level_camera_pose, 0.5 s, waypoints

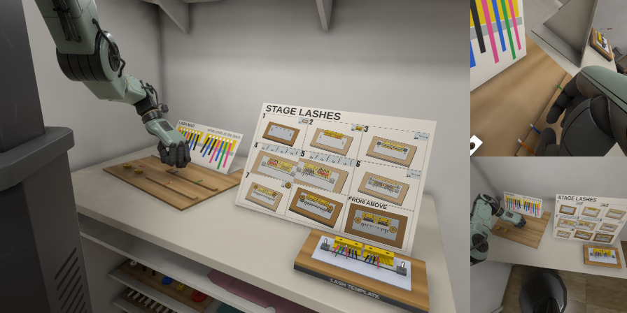R -191 349 908, -1 100 0, 85 1 -53, 1, tips 22 42 129, 24 71 131, 8 52 89, -13 48 80. Base. Camera 384, 1 32 95, 100 -3 0
R452587477499600500585501447001t500500500i500500500m500500500r500500500 B500500500

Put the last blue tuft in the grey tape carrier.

R454593479498600501584502446001i501499500m500500499
